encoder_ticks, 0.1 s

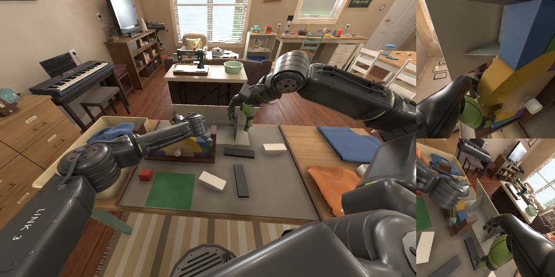R joints 99 73 -79 125 79 -78 44, 430 -269 1077, -1 0 -100, 98 17 -1, 63, tips 15 8 124, 24 85 126, 6 86 126, -10 40 66, -21 40 59. L joints 81 -8 -95 64 25 -90 33, 605 -33 942, 31 71 -63, -90 43 4, 40, tips 15 -16 124, 24 -71 125, 6 -70 126, -10 -42 56, -22 -42 51. Torso joints 409. Base. Head -20 45. Camera 99 -31 1387, 66 -24 -71, -34 -94 0
3176,2878,1154,3472,2948,1158,2545,63,15,8,124,24,85,126,6,86,126,-10,40,66,-21,40,59,2965,1957,973,2772,2334,1030,2418,40,15,-16,124,24,-71,125,6,-70,126,-10,-42,56,-22,-42,51,409,0,0,2048,1821,2560

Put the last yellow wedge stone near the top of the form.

3176,2878,1154,3471,2948,1159,2545,63,14,8,124,24,86,126,6,86,126,-10,40,66,-21,40,59,2964,1956,972,2769,2335,1031,2418,40,16,-14,124,24,-72,125,6,-71,126,-10,-41,57,-22,-42,51,409,0,0,2048,1821,2560
